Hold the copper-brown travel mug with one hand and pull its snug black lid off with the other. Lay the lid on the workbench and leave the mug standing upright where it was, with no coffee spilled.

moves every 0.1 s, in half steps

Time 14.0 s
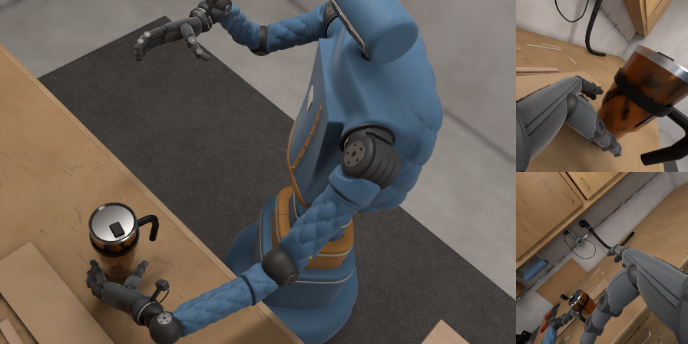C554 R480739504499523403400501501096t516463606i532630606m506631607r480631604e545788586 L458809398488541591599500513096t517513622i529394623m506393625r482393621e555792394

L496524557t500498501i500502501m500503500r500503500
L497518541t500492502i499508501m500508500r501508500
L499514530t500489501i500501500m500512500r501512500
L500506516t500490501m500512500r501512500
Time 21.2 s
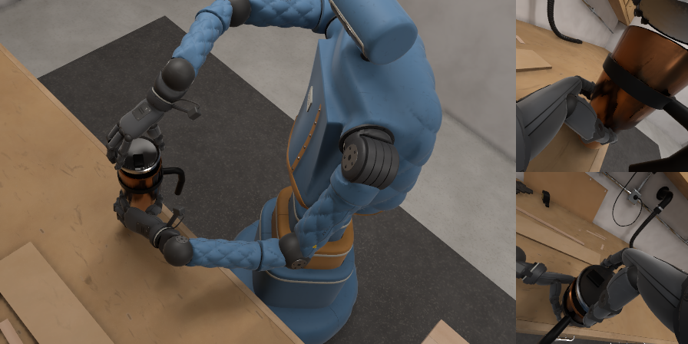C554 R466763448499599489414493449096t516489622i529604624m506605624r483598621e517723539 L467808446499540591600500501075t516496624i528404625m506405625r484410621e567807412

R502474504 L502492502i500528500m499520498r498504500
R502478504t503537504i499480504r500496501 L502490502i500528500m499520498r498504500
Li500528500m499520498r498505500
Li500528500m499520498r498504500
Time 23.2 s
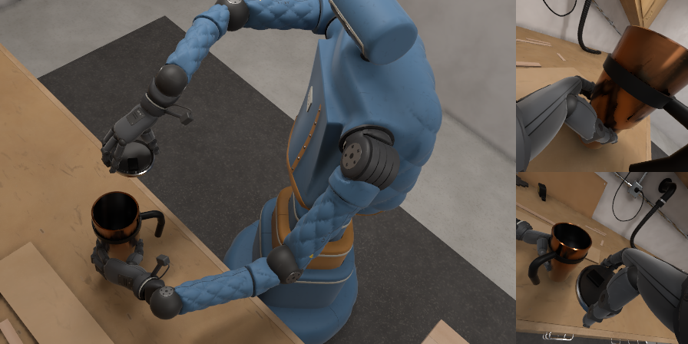C554 R462774450500599489414494450096t517489622i529604624m506605624r483598621e517729540 L457809409489541591599500512075t517496624i528404625m506405625r484410621e559797397

R497594508502504500500 L498520480500498500500i500527500m499520498r497505500
R499594506 L501520492i500527500m499520498r497506500
R499594506500502500500 L502516498i500527500m499520498r497505500
R497594508e511570489 L502510500i500527501m499520499r497503500
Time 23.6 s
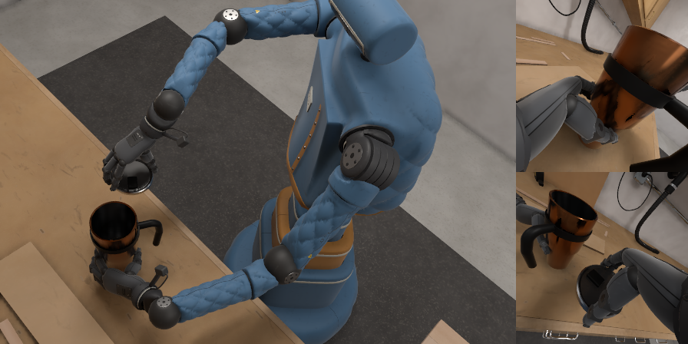C554 R461795452500600490413495452096t517489622i529604624m506605624r483598621e517740539 L457813406488540591599501513075t518496624i528404625m506405625r484411621e557796397

R495596509500502498500t504537504i499480504r499497500e514572480 Li500527501m499520499r496499500
R493598507i499480504r499497500 Li500527501m499519499r496499500
R493588505i499480504r499497500 Li500527500m499520499r497501501
R495576507t502536504i499480504r499496501 Lt504446487i500528500m499520499r500505500
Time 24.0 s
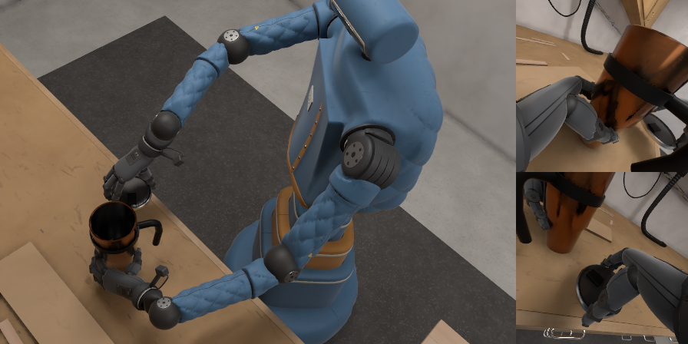C554 R459816453501600490412496452096t519489623i529604624m506605624r483598621e521754535 L457813406488540591599501513075t519496625i528404625m506405625r483409621e557795397

R497560506t501536504i499480504r499496501 Li500528501m499520499r500507500
R497548506 Li500527501m499520499r500504500
R500534504i499480504r499497500 L502510502i500527500m499520499r499499500
R502520502i499480504r499497500 Li500527500m499520499
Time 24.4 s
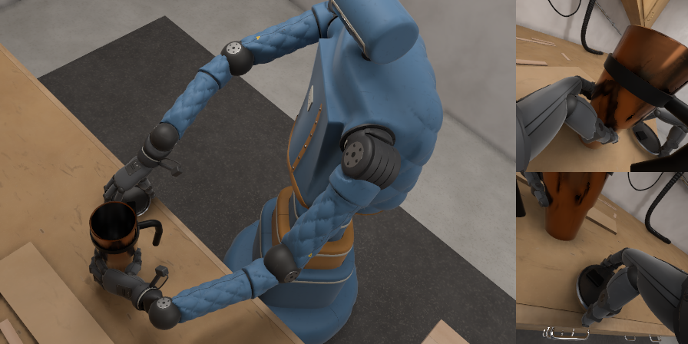C554 R458827454501599490412496452096t518489622i529604624m506605624r483598621e524759531 L457813406488540591599501513075t518496624i528404625m506405625r484410621e557795397

R500512502t500536504i499480504r499496500 Li500527500m499520499r500502500
Ri499481504m500485501r499496501 Lt504446487i500527501m499520499r500506500
Ri499481504r499496501 Li500527501m499520499
Ri499481504r499496501 Li500527501m499520499r500502500
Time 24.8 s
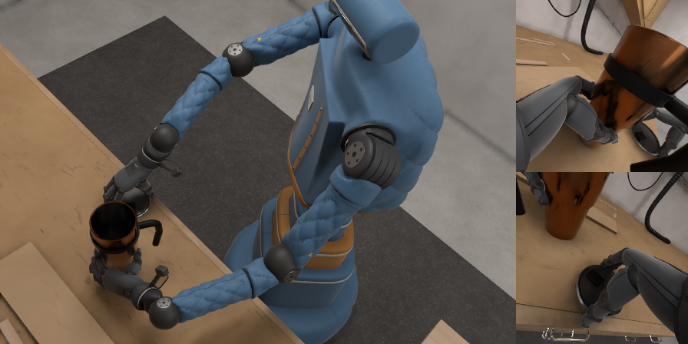C554 R458827453500599490412495452096t518488622i529604624m506604624r483597621e524760530 L457813406488540591599501513075t518496624i528404625m506405625r484410621e556795397

Ri500481504r499497501 Li500527500m499520498r499500500
Ri500481504r499497500 L500500500500500500500i500527500m499520498
Ri500481504r499497500 Li501527501m499520499r500503500
Ri500481504r499497500 Lt504446487i501527501m499520499r500504500
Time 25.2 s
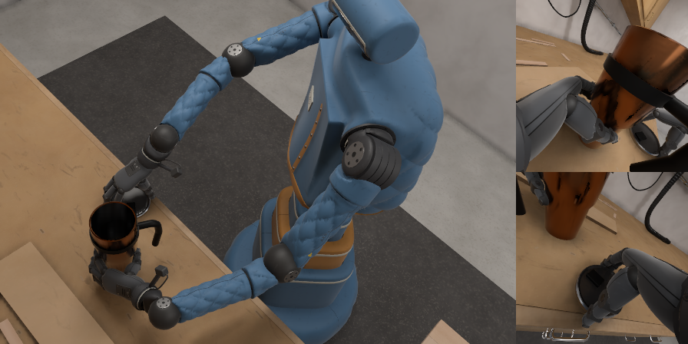C554 R458827453500599490412495452096t518488622i529604624m506604624r483597621e524760530 L456813406487540591599501513075t518496624i528404625m506405625r484409621e556795397

Ri500481504r499496501 Li501527501m499520499
Rt500537504i500482504r499496501 Li501528500m499521498r500502500
Ri500482504r499496501 L502498502t504446487i501527500m499521498
Ri500482504r499497500 Li501527500m499521498r500503500
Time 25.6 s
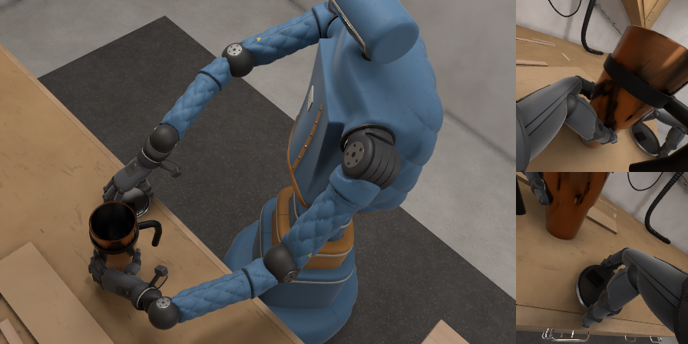C554 R458827453500599490412495452096t518488622i529604624m506604624r483597621e524760530 L456813406488540591599501513075t516496624i528404625m506405625r483409621e556795397

Ri500482504r499497500 Li501527500m499521498
Ri500482504r499497500 Li501527501m499521499r500504501
Rt500529504i500485503m500488501r499497501 L500502502t504456492i500522501m499517499r500503500
Rt500511503i500495502m500496501r500499500 Lt501483500i501508501m499507500r500501500
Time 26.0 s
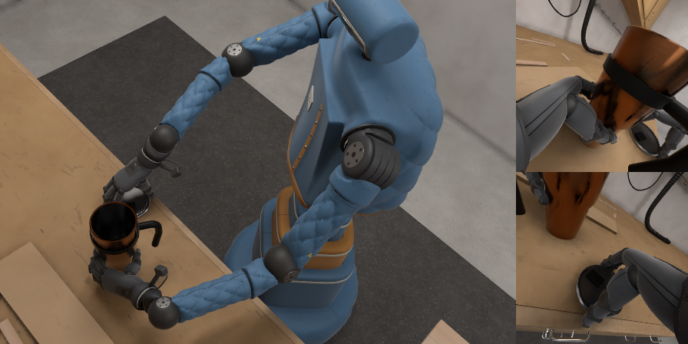C554 R458827453500599490412495452096t518488622i529604624m506604624r483597621e524760530 L456813406488540591599501513075t516496624i528403625m506404625r483409621e556795397

R504508504t500499500i500501500m500501500r500501500 L502502502t500501500i500499500m500499500r500499500
Ri500501500 Lt500501500i500499500m500499500
R505506506t500499499i500501499m500502500r500502500 Lt499501500i500499500m500498500r500498500
R505504506t500499499i500502499m500503500r500503500 Lt500501500i500499500m500498500r500497500
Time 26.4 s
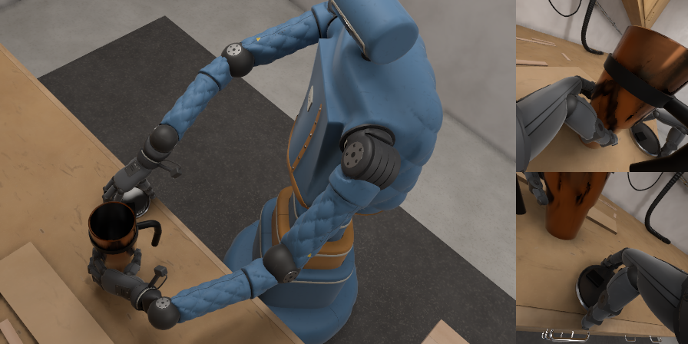C554 R458827453500599490412495452096t518486621i529605624m506606624r483599621e524760531 L456813406488540591599501513081t516499624i528401624m506402625r483408621e556795397

R505500506t500495497i501507496m500507498r499507500 L502500502t500505500i500497500m500495500r499494500
R505488506t499488494i502516491m500514493r498517494 L505502493500500500500t500512498i501494499m500491500r499489500
R503474506t499485493i502516491m500512493 L508500483500500498500t501512498i501494499
R501460508494504499500t500493497i501512493m500506496r499511494 L511490469i500497499r499492500
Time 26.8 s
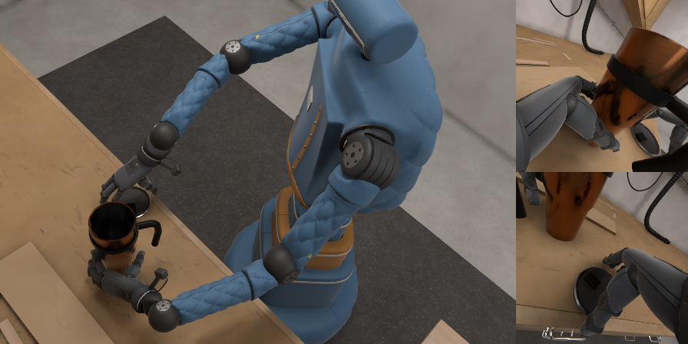C554 R458825454501600490412496452096t517475616i530614620m506618618r481614617e523758533 L457813404488540591599500513096t516509623i529394623m506394625r482397621e557794396

R501450512485508496500t500500499i501507495 L509478455
R500446520479510492500t500503501i501504496m500499500 L509466441
R499448526473514491500 L510458432
R499450530469516489500i500500498r500501500 L510454430
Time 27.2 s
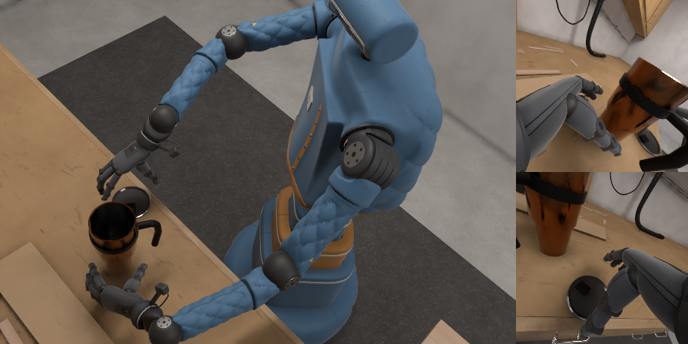C554 R457813457504597475408494461096t517476617i531619616m506619617r481618614e519755545 L459806391488540591599500513096t517512622i529394623m506393625r482393621e555789389

R500452534469516489500i500498500 L511452434t500501500
R500454536469516489500i500498501 L510460447
R500458536469514489500 L508470461
R499466530475512491500 L506484481
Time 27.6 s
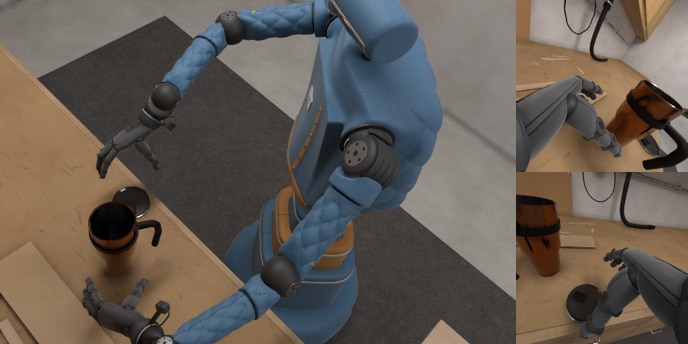C554 R457802463507588452404493474096t517476616i530618616m506619617r481619614e519756560 L460797378488540591599500513096t517513622i529394623m506393625r482393621e553781382

R499476524481510494500 L504494496
R502488514490504497500
hold
R502502502500500500500
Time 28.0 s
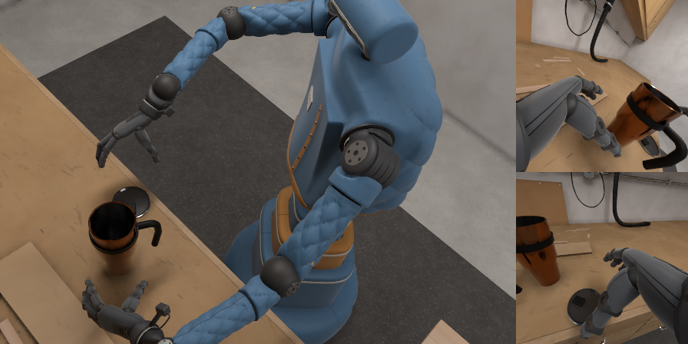C554 R456798466507583444403494478096t517476616i530618616m506619617r481619614e519757565 L460797377488540591599500513096t517513622i529394623m506393625r482393621e553780381

R502502502
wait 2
L502500504
L503500506
hold
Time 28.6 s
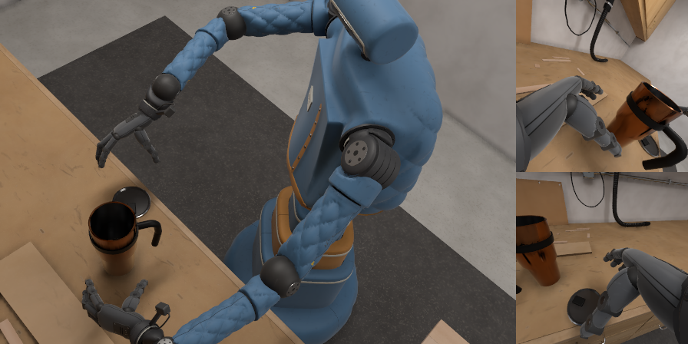C554 R456798466507583444403494478096t517476616i530618616m506619617r481619614e519757565 L460797378488540591599500513096t517513622i529394623m506393625r482393621e553781381

hold
hold
hold
L502500502
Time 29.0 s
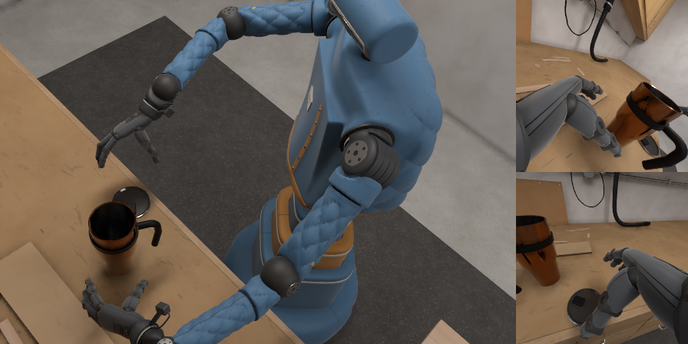C554 R456798466507583444403494478096t517476616i530618616m506619617r481619614e519757565 L460797378488540591599500513096t517513622i529394623m506393625r482393621e553781381

hold
hold
hold
hold
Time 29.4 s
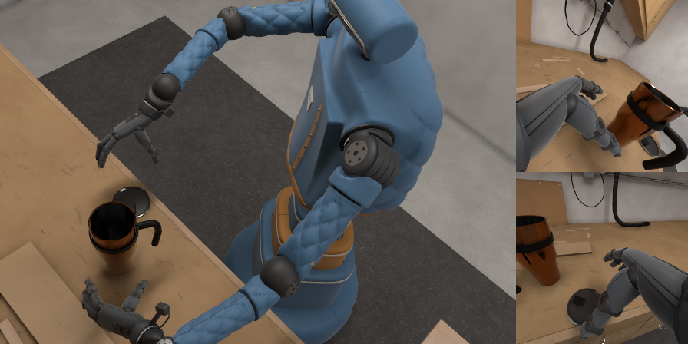C554 R456798466507583444403494478096t517476616i530618616m506619617r481619614e519757565 L460797378488540591599500513096t517513622i529394623m506393625r482393621e553781381

done
